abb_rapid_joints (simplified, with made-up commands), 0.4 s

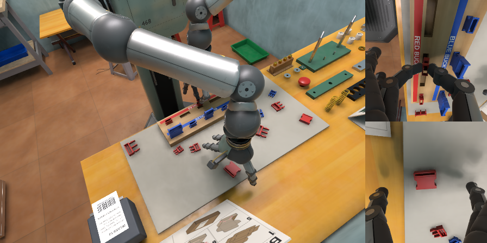R joints 102 -1 -122 53 -70 28 -46, 659 -46 53, 0 1 -100, -98 -20 0, 126, tips 0 -74 145, 23 103 129, 0 74 146, -23 103 129. L joints 114 14 -112 128 -60 -1 23, 386 2 73, 13 -13 -98, 99 3 13, 3, tips 0 10 144, 23 -77 145, 0 -11 146, -23 -78 145. Torso joints 655. Base. Camera 841 -244 646, -56 20 -80, 48 87 -12
T_ROB_R: MoveAbsJ [101.5,-0.9,-121.6,52.5,-70.3,28.2,-46.1], v10, fine, tool0;
T_ROB_R: g_MoveTo 126.1;
T_ROB_R: Set_thumb [0.0,-74.5,145.1];
T_ROB_R: Set_index [23.0,102.6,128.9];
T_ROB_R: Set_middle [0.0,74.0,146.2];
T_ROB_R: Set_ring [-23.0,102.7,129.1];
T_ROB_L: MoveAbsJ [113.7,14.4,-111.7,128.4,-60.0,-1.0,23.0], v10, fine, tool0;
T_ROB_L: g_MoveTo 3.1;
T_ROB_L: Set_thumb [0.0,10.0,143.8];
T_ROB_L: Set_index [23.0,-77.4,145.0];
T_ROB_L: Set_middle [0.0,-10.8,146.1];
T_ROB_L: Set_ring [-23.0,-77.6,145.4];
Set_torso [655.4];
Set_base [0.0,0.0,0.0];

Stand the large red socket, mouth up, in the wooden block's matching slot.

T_ROB_R: MoveAbsJ [101.5,-0.9,-121.6,52.6,-70.3,28.2,-46.1], v10, fine, tool0;
T_ROB_R: g_MoveTo 108.7;
T_ROB_R: Set_thumb [0.0,-62.6,145.1];
T_ROB_R: Set_index [23.0,102.7,128.8];
T_ROB_R: Set_middle [0.0,60.5,146.7];
T_ROB_R: Set_ring [-23.0,103.0,129.3];
T_ROB_L: MoveAbsJ [112.1,15.3,-112.6,127.8,-58.7,-2.1,20.5], v30, fine, tool0;
T_ROB_L: g_MoveTo 0.0;
T_ROB_L: Set_thumb [0.0,-19.1,125.6];
T_ROB_L: Set_index [23.0,-78.0,144.9];
T_ROB_L: Set_middle [0.0,33.4,113.2];
T_ROB_L: Set_ring [-23.0,-77.5,145.5];
